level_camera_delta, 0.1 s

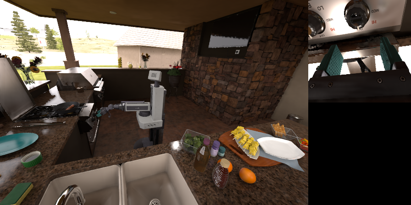R -675 735 1271, -85 46 -27, 30 0 -95, 72. Base. Camera 1592, 2 40 92, 100 -4 0

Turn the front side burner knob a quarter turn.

R500528500500500500500 B500500500
